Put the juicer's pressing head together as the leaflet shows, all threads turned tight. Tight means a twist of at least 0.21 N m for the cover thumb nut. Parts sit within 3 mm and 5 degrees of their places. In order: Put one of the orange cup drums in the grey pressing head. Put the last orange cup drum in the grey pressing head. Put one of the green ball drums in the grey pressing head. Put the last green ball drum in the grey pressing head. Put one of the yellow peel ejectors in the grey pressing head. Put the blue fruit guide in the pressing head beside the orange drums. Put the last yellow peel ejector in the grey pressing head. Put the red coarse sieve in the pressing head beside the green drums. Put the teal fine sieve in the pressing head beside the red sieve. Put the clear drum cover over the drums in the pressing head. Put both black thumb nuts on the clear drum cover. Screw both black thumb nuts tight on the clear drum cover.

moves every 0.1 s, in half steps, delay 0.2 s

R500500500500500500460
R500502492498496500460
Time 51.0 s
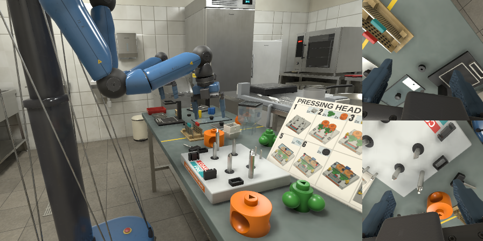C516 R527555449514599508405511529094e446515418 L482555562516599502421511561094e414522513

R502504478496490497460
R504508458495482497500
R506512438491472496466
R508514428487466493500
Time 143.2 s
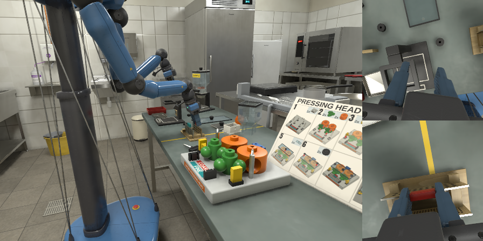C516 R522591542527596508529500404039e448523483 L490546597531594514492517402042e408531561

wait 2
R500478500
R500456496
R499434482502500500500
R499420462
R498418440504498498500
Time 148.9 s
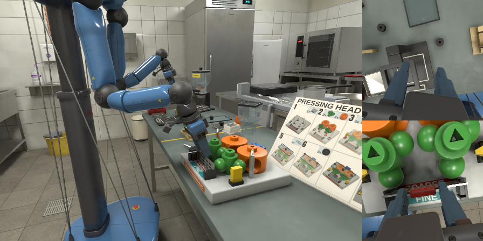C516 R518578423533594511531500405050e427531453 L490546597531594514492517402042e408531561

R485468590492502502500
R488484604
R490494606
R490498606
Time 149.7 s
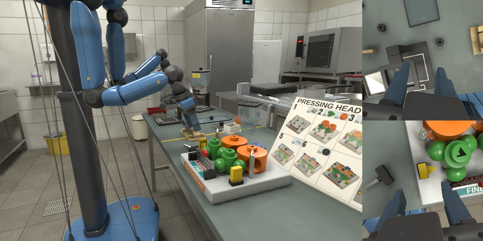C516 R512569463533594505529495404058e414531456 L490546597531594514492517402042e408531561

R490500608506500502500
R490500608508500502500
R490500608508498504500
R488500610506498504500
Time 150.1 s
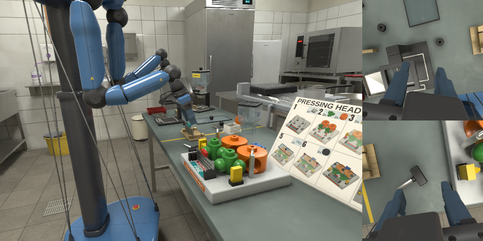C516 R510569486532594508529498404058e418531456 L490546597531594514492517402042e408531561

R488500610504498504500
R490504610504500504500
R490506610504500504500
R490508602500500504500
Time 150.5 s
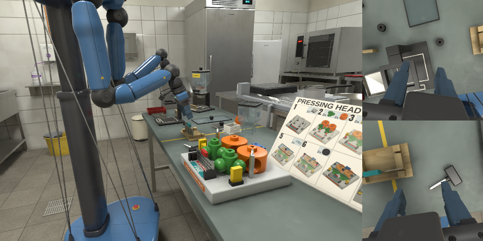C516 R507569510530595511530502405058e426531461 L490546597531594514492517402042e408531561

R491512590496500502500
R493514572496500502500
R496512548498500502500
R499506526498500500500
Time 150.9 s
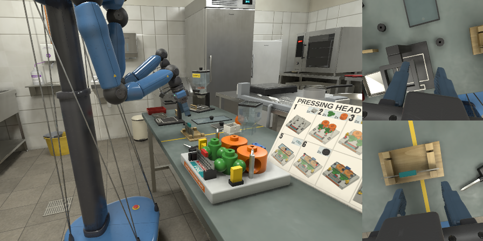C516 R505571531528595510529501404058e433529471 L490546597531594514492517402042e408531561

hold
hold
hold
R500500500
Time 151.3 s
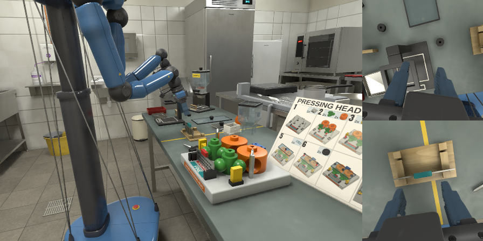C516 R505572536528596508529500404058e435529473 L490546597531594514492517402042e408531561

R502508502
R506520502
R512536502
R518554505500500502500
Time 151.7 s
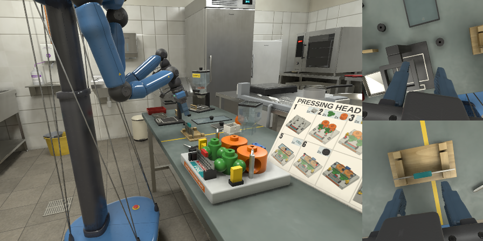C516 R505574537528596508529500404058e435529473 L490546597531594514492517402042e408531561

R518558505
R514548504
R510536504
R508528502
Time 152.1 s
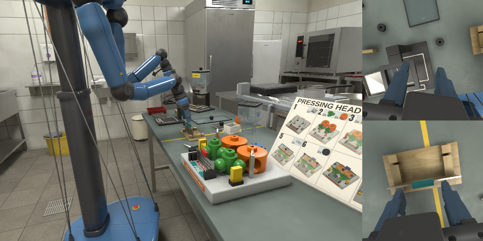C516 R508585537527596508529500404058e437528475 L490546597531594514492517402042e408531561

R504518500
R502508500
hold
hold
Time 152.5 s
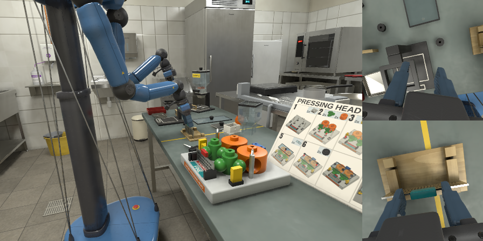C516 R510590538527596508529500404058e438527476 L490546597531594514492517402042e408531561

R500498498500500500473
hold
hold
hold
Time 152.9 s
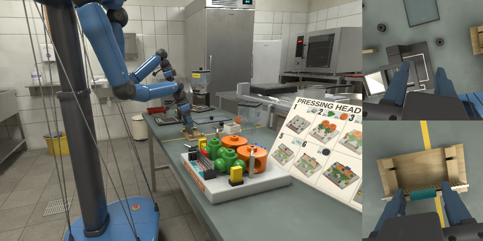C516 R510590538527596508529500404058e438527476 L490546597531594514492517402042e408531561

hold
hold
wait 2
R500480500
R500458498
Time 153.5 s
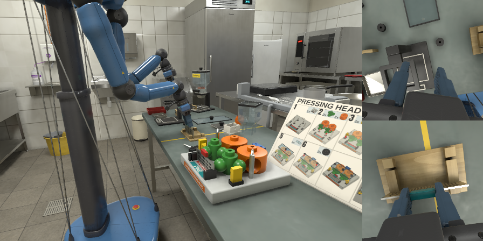C516 R510590538527596508529500404039e438527476 L490546597531594514492517402042e408531561

R501438478502500500500
R500428452504500498500
R501434428506500498500
R501444410508498498500
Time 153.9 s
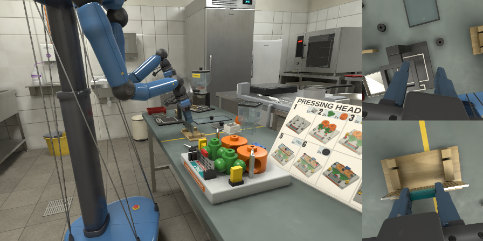C516 R510580535527596510529501404039e436529472 L490546597531594514492517402042e408531561

R496454400506498498500
R488460400504500496500
R478470399
R468480397498500496500
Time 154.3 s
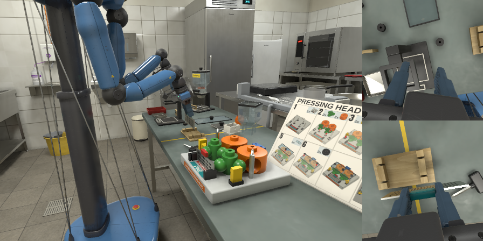C516 R510569517528595515530506405039e430531464 L490546597531594514492517402042e408531561

R460488399494500496500
R454496398492502498500
R458500396492502498500
R468502393492502498500
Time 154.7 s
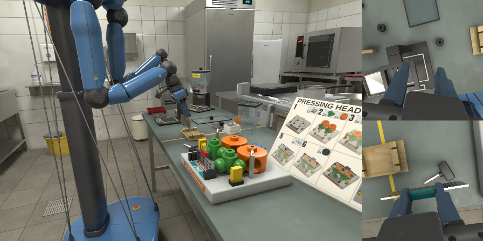C516 R503564495531594514531504405039e415531455 L490546597531594514492517402042e408531561

R486502389492500498500
R504502390
R520502391496502500500
R534502393496502500500
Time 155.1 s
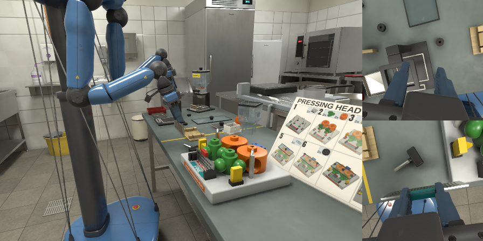C516 R496564472533594510530499405039e401529454 L490546597531594514492517402042e408531561

R540502393496500502500
R542502393496500502500
R542502393
R540504397
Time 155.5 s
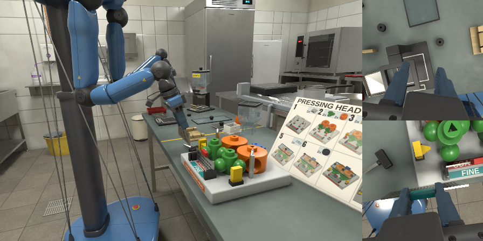C516 R503564445532594508530497405039e412531459 L490546597531594514492517402042e408531561

R535516407500500500500
R531526425502500500500
R520530457504500500500
R509530484504498498500
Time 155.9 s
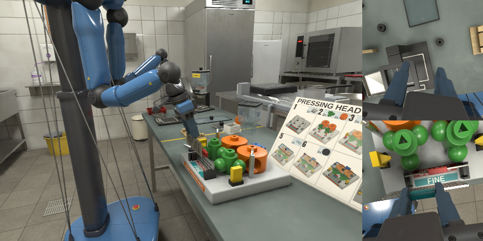C516 R511567424532594508530498405039e425531454 L490546597531594514492517402042e408531561

R500518498
R498504502502500500500
hold
hold
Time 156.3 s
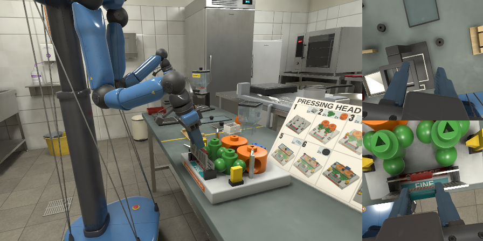C516 R513572421533594511531500405039e426531453 L490546597531594514492517402042e408531561

R500506498
R500514498
R500516500
R500516502
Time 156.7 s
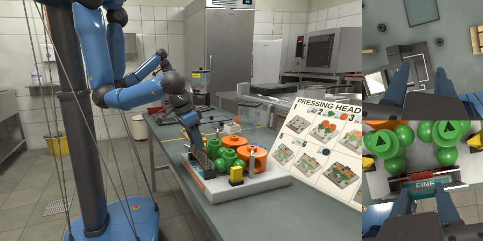C516 R513573421532594511531501405039e426531453 L490546597531594514492517402042e408531561

R500522502
R500530500
R500528500
R500520500
